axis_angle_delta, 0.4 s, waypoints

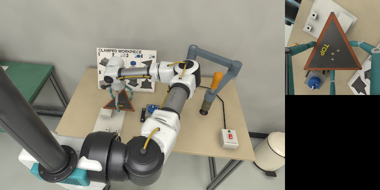R 522 0 135, 0 1 -100, 100 -1 0, 109, tips 0 -61 199, 54 31 200, -52 30 199. Base. Camera -167 -231 1016, 65 9 -75, 13 -99 -1

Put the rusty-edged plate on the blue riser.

position: 1.0 -17.9 0.7; rotation: -0.73 0.38 0.57 0.9; gripper: 9.5; thumb: 0.0 1.0 0.0; index: -1.3 -0.7 0.0; middle: 1.3 -0.8 0.0
base: 0.0 0.0 0.0
